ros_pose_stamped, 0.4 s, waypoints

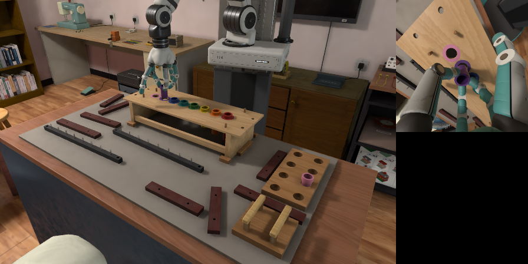R 425 -196 175, 0 0 -100, 23 97 0, 25, tips 0 -20 146, 90 -29 145, 13 17 146, -12 17 146, -90 -29 145. Base. Camera 1354 310 571, -81 -32 -50, -36 93 0
pose: {position: {x: 0.4254, y: -0.1963, z: 0.1749}, orientation: {x: -0.116, y: -0.993, z: -0.001, w: 0.001}}
gripper: {position: 0.0255}
thumb: {thumb_x: 0.0000, thumb_y: -0.0196, thumb_z: 0.1456}
index: {index_x: 0.0899, index_y: -0.0291, index_z: 0.1446}
middle: {middle_x: 0.0126, middle_y: 0.0173, middle_z: 0.1460}
ring: {ring_x: -0.0120, ring_y: 0.0174, ring_z: 0.1457}
little: {little_x: -0.0898, little_y: -0.0294, little_z: 0.1448}
base: {forward: 0.0000, left: 0.0000, turn_left: 0.000}

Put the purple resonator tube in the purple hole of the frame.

pose: {position: {x: 0.4253, y: -0.1961, z: 0.1726}, orientation: {x: -0.117, y: -0.993, z: 0.001, w: 0.000}}
gripper: {position: 0.0109}
thumb: {thumb_x: 0.0000, thumb_y: 0.0072, thumb_z: 0.1278}
index: {index_x: 0.0899, index_y: -0.0292, index_z: 0.1446}
middle: {middle_x: -0.0011, middle_y: -0.0043, middle_z: 0.1309}
ring: {ring_x: 0.0019, ring_y: -0.0029, ring_z: 0.1317}
little: {little_x: -0.0905, little_y: -0.0293, little_z: 0.1449}
